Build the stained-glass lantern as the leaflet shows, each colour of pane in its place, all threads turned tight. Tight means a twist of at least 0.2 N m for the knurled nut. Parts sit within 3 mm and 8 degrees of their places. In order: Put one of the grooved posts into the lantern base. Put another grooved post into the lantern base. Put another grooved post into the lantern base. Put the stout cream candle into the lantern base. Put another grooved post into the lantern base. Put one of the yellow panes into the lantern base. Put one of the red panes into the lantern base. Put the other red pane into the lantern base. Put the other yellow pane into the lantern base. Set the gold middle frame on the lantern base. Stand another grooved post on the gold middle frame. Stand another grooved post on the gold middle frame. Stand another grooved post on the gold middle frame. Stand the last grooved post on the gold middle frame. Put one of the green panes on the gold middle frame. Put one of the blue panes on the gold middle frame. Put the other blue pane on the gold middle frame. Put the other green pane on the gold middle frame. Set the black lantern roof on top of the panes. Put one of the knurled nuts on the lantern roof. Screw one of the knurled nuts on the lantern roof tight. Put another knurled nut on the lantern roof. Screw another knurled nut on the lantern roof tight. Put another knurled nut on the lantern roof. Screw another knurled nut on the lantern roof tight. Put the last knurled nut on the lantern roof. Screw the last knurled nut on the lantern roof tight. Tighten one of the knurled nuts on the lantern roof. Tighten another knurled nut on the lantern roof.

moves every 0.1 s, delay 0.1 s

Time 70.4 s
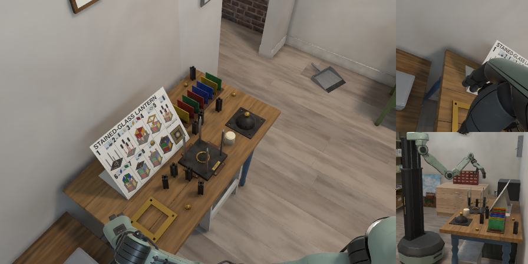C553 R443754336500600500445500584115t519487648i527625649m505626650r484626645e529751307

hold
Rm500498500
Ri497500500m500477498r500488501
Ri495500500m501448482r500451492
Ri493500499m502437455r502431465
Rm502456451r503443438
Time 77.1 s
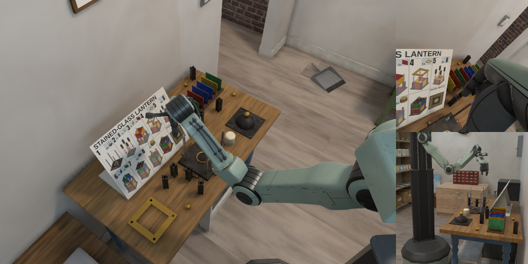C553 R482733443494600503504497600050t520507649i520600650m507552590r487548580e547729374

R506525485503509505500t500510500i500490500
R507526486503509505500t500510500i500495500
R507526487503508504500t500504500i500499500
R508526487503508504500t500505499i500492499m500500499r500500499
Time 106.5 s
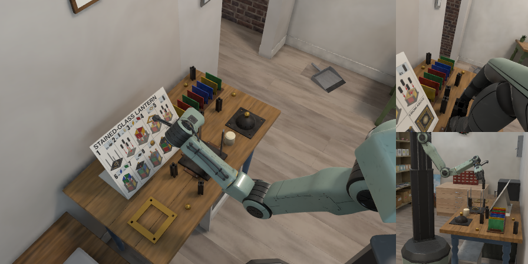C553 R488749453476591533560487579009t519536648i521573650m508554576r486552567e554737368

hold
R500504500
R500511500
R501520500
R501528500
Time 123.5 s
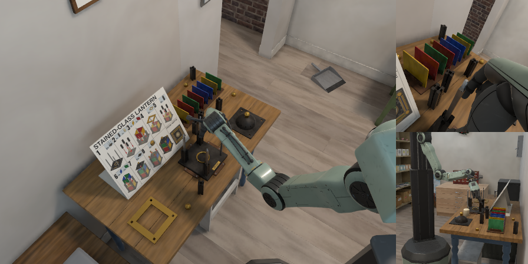C553 R511784480476597509531499595041t519515648i520597650m508552589r487548579e572741377

R527496508498484494500
R528497509499483494500
R528499509499483493500
R528499508500484493500
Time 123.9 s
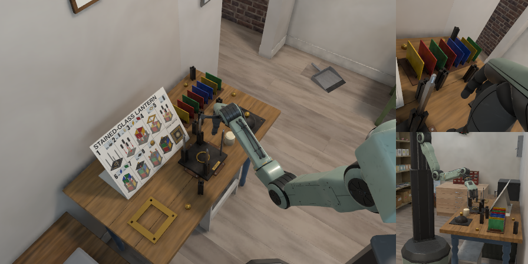C553 R523782483484599501505500600041t520515648i520597650m508552589r487548579e578742379

R528499507501484494500
R528501507502484494500
R526502507502484493500
R523506506502484493500
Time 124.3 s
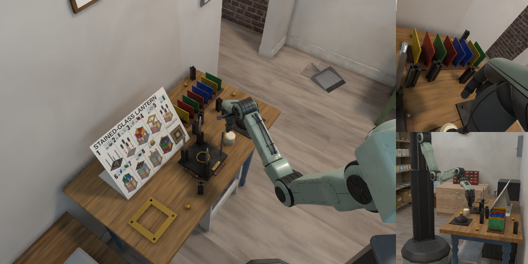C553 R536782486494600500480499598041t520515648i520597650m508552589r487548579e584742381

R519510505502483494500
R515514504502483494500
R511517503502484494500
R507519501503485495500
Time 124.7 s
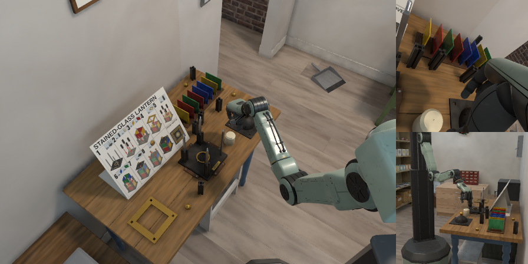C553 R545786489504600503455499589041t520515648i520597650m508552589r487548579e588743382

R505520500503487495500
R502516500502491497500
R500509500501495498500
R500504499
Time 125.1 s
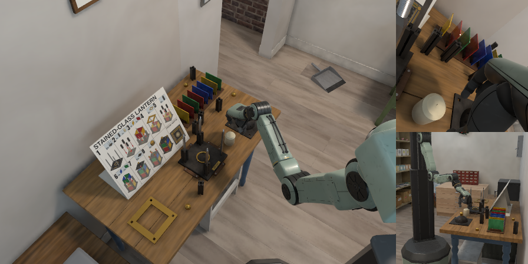C553 R547794489510599508439500579041t520515648i520597650m508552589r487548579e589743382

R500501500500499500500
hold
hold
R497502498
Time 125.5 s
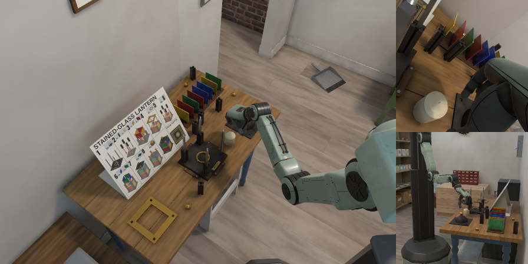C553 R547795489511599508437500577041t520515648i520597650m508552589r487548579e589743382

R493504495
R488509491
R485512488501500500500
R488515489
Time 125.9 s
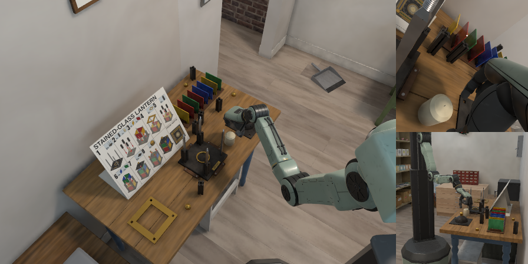C553 R544797487511599508437500578041t520515648i520597650m508552589r487548579e589743381

R492516493
R496513497
R498508499
hold
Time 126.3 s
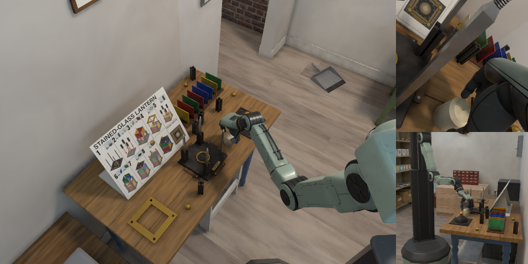C553 R541804484511599509437500578041t520515648i520597650m508552589r487548579e588744378

hold
R500500500t500503500i500498500
Rt500507500i500495500
Rt500510500i500492500
Rt500511500i500490500
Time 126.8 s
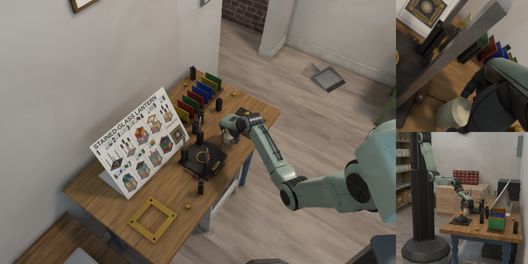C553 R540805484511599509437500578037t519518648i520595650m508552589r487548579e588744378

Rt500498500i500489500
Rt501500500i500498500
Rt501507499i501494499m500500497r500500498
Rt501517498i501491498m500500496r500500496
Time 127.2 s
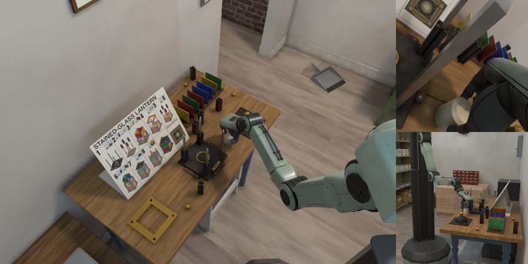C553 R540805484511599509437500578030t520520648i520586650m508552589r487548579e588744378

Ri501489498m500500496
Rt501517497i502486497m500500496r500500496
Ri502485497m500500496r500500497
Rm500500496r500500497
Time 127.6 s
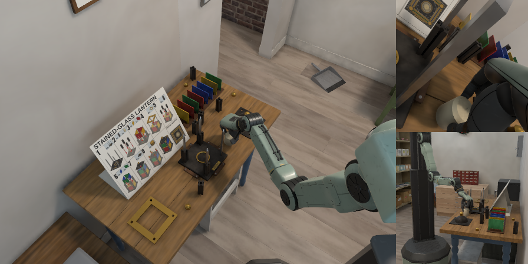C553 R540805484511599509437500578027t520524648i520587650m508553584r487548575e588744378

Rm500500496r500501497
R500499500
R500494499m500500497r500501497
R499487499
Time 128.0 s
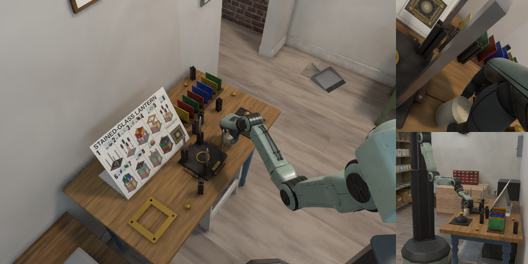C553 R540805484511599509437500578026t520524648i520587650m508553579r487549571e588744378

R497476498500499500500t500516497m500501498r500501498
R496464497500498500500
R495455496500497500500m500501499r500502499
R495450496499497500500
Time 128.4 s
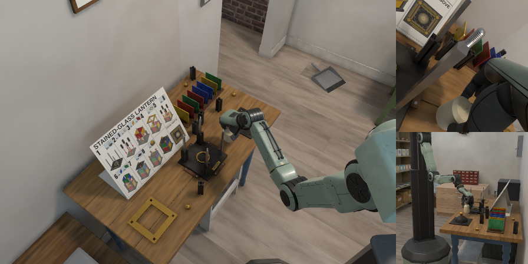C553 R539794483511599510436499577027t519524648i520587650m508553576r487550568e588745378

R495448495499497500500
R494447495499497500500
R494448495499497500500
R493448495500497500500
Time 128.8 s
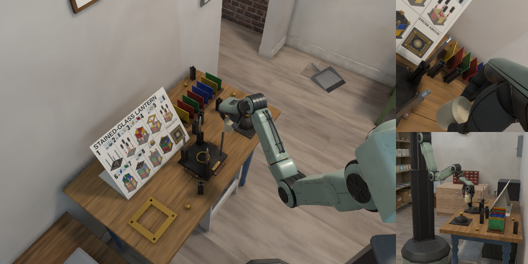C553 R537772481510599510432499573027t519524648i520587650m508554576r487552568e586743381

R486452489499496500500
R478459482499496499500
R469475475499496499500
R462491470499496500500
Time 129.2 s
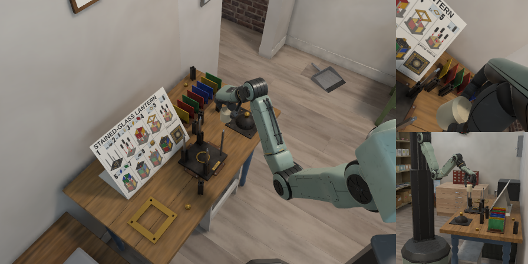C553 R531751476509599511428499570027t519525648i520587650m508554576r487552568e581739386

R461506468500497500500
R463518470500497500500
R471530476499496500500
R480541483499496500500
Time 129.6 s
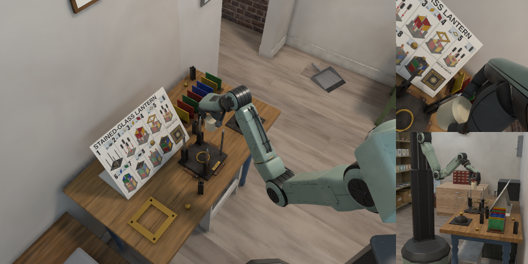C553 R514753462509599511425499566027t519525648i520587650m508554576r487552568e575741379

R489548491500496501500
R497551497500497501500t503516497
R500551500500497501500
R501548501501497501500
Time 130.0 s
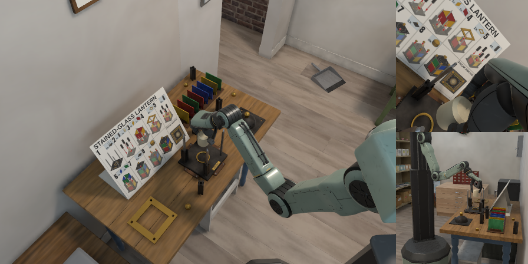C553 R508773457509599511421501562027t519525648i520587650m508554576r487552568e578745372

R501542500501498501500
R501533500501498501500
R502522501
R502513501500499500500
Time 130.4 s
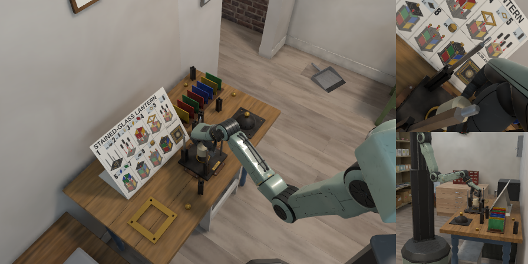C553 R508792457508599512419500558027t520524648i520587650m508554576r487552568e581747368

hold
R500501500
hold
Rt500516497
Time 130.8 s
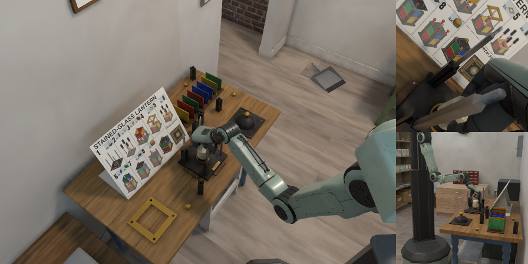C553 R508795457508599512418500558027t520524648i520587650m508554576r487552568e581747368

R500500500
R500504500
R501508500
R501509501
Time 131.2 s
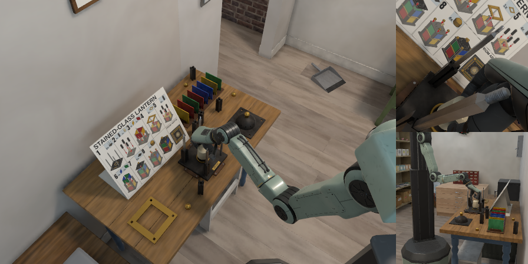C553 R508796457508599512418500558027t519525648i520587650m508554576r487552568e581747368

R501509501
R500508500
R500506499
R500503499
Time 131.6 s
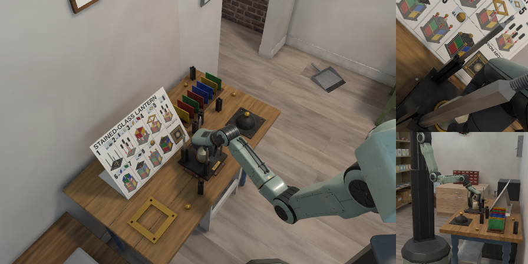C553 R508800458508599511418500558027t519525648i520587650m508554576r487552568e582747368

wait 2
Rt501508499i501492499
Rt501500500i500500501
Rt500499500i500501500
hold
Rt500499500i500500499
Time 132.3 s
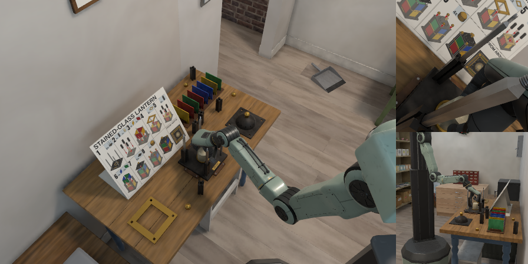C553 R508801457508599512418500558030t519523648i519589650m508554576r487552568e582747368

Rt500499500i500501500
Rt500495500i500505500m500500501r500500501
Rt500493500i500509500m500499506r500498505
Ri500506500m500498509r500497508
R500500501m500498509r500497508
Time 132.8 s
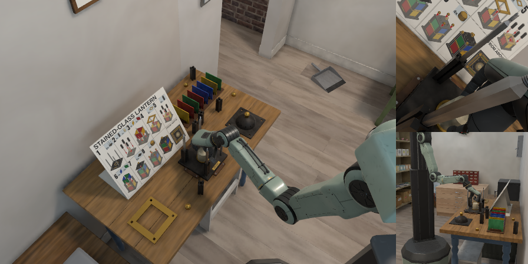C553 R508801457508599512418500558037t519518649i519594650m508553578r487551570e582747368

Rt501499500m500500507r500499506
hold
Rr500500502
Rm499500501
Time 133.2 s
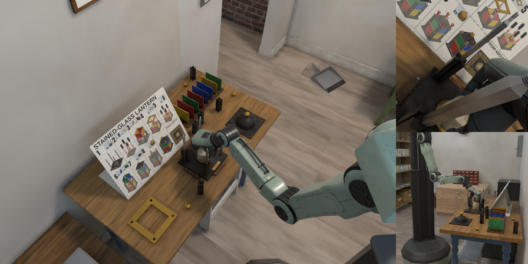C553 R508801458508599512418500558040t520515648i519597650m508552588r487548578e582747368

Rr500500501
Rm500500501
hold
R500497500500501501500t500504500i500496500
R500492500499502501500t500507500i500493500
R501482500498504501500t500510500i500490500
R501470500498506502500t500504500i500495500
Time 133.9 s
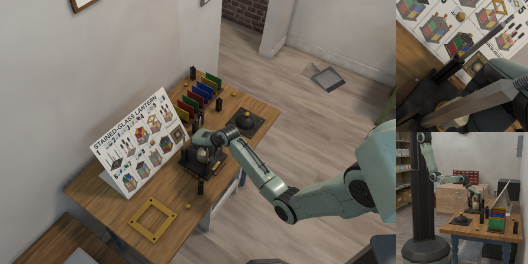C553 R508799458507599511419499559035t520519649i519593650m508552590r487548580e582747368

R500460501497508503500t500503500i500496500
R500452501496510504500t500502500
R501447501495512504500t500499500
R502447500495512504500t500505499i501493499m500500498r500500499
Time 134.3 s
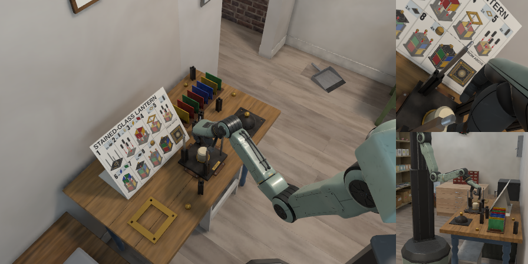C553 R508782458503600506427498568026t520524649i520587650m508552590r487548580e581746369

R506449494495512504500t500502500i500499500m499500500r500500501
R514454485495513504500t500504500i500496500m499500500r500500499
R521463474495514505500t499499500i499502500m500500501r500500501
R526475463495513505500t500499500
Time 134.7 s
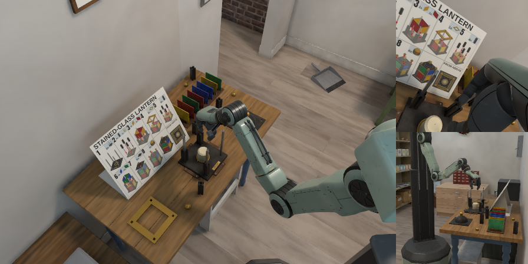C553 R511760454496600499442498581022t520527648i520584650m507552589r487548580e579745372

R523483456496512505500
R514486452496512505500
R502489450496513505500
R490492450496513505500
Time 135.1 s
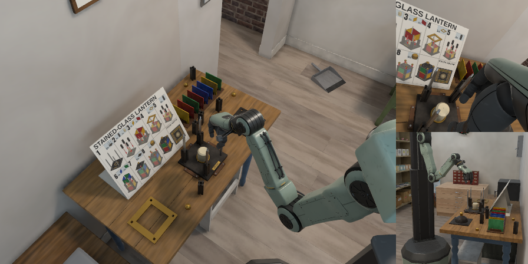C553 R520750436486599496459498591023t520527648i520585650m508552589r487548580e585750361

R486505456496513506500
R488524466497514507500
R493540478498514507500
R498550490498513507500
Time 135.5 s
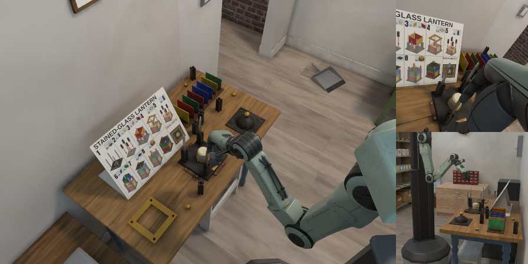C553 R515753417476597496480499598023t520527648i520585650m508552589r487548580e591752348

R501553497499512507500
R501552499500511506500
R501547499500509505500
R501539499500508504500
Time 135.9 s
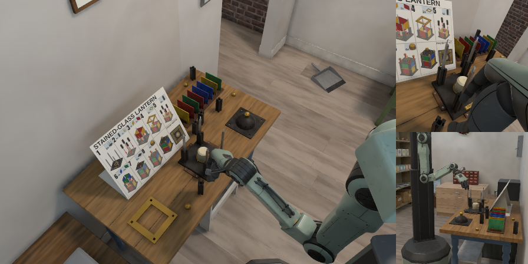C553 R514775415466594500499500600023t520527648i520585650m508552589r487548580e604753338

R501528500500506504500
R500517500500504503500
R501509500
R501504500
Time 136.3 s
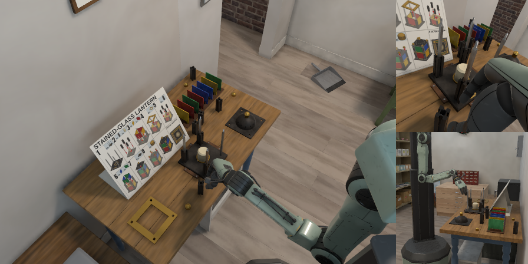C553 R514788415461592503508500600023t520527648i520585650m508552589r487548580e608753335

hold
hold
R497503500
R492506500
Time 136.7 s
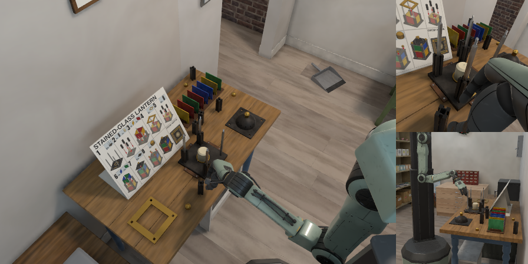C553 R514789415461592503508500600023t520527648i520585650m508552589r487548580e608753335

R487510501
R484514502
R486516502
R492516501
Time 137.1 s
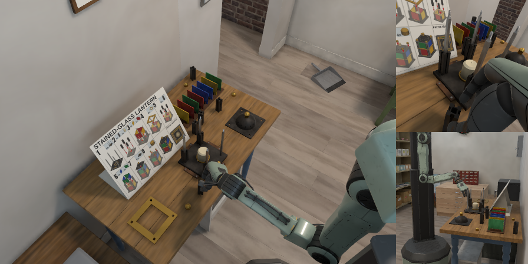C553 R508794415461592503508500600023t520527648i520585650m508552589r487548580e605753337

R496513500
R499508499
R500504499
R500501500
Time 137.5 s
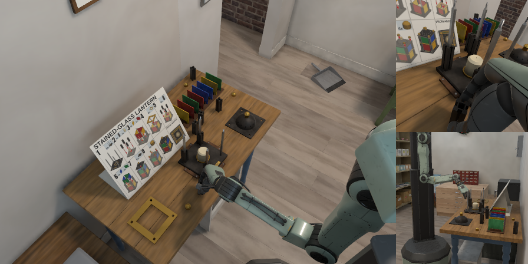C553 R507800415461592503508500600023t520527648i520585650m508552589r487548580e604753338

hold
Rt500501500i500499500
Rt500505500i501496500
Rt500508500i501493500
Rt500510500i501490500
